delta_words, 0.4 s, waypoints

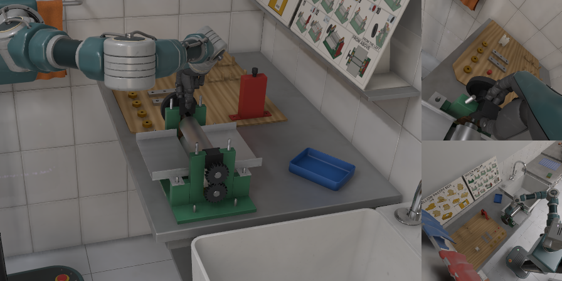R -26 719 1416, -1 100 0, -31 0 95, 24, tips 15 26 124, 24 65 126, 6 66 126, -10 40 60, -21 40 55. Base. Camera 1739, 3 51 86, 100 -6 0

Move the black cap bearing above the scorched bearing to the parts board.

R up 34 near 2 tipaway 0 close 14t502517495i499490497m499492497r500501497l500501498 B499500500
